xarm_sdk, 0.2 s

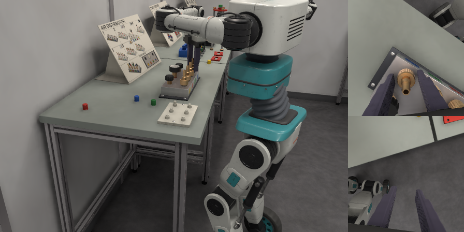R 299 -399 1028, 0 0 -100, -5 -100 0, 40. L 418 -98 931, 1 0 -100, -90 44 -1, 47. Base. Camera -396 1185 1390, 53 -73 -43, -81 -59 2
right.set_servo_cartesian([299.3, -399.4, 1027.5, -180.0, 0.0, -2.7])
right.set_gripper_position(262)
left.set_servo_cartesian([418.4, -98.1, 931.3, -179.7, 0.1, -116.0])
left.set_gripper_position(313)
base.move(0.0, 0.0, 0.0)

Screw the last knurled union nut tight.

right.set_servo_cartesian([299.4, -399.4, 1027.6, -179.9, 0.0, -2.7])
left.set_servo_cartesian([418.8, -98.0, 931.1, -179.7, 0.2, -88.7])
